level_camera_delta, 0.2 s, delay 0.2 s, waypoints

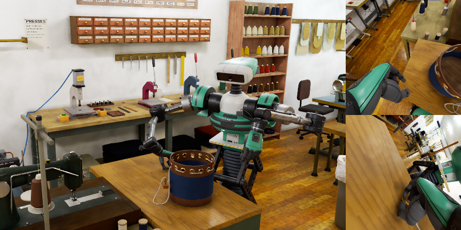R -5 859 2016, 30 94 -17, 60 -5 80, 6, tips 17 32 106, 18 62 108, 6 43 74, -10 41 66, -21 39 60. L 333 612 1585, -27 89 38, 14 -35 93, 9, tips 15 -30 125, 15 -65 126, 6 -43 75, -10 -40 66, -22 -39 59. Base. Camera 1708, 0 25 97, 100 -2 0

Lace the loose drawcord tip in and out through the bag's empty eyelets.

R500502500500500500494t500505500i500493500m500500500r500500500l501499500 L500500500500500500500t500501500i500500500m500500500r500500499l500500499 B500500500
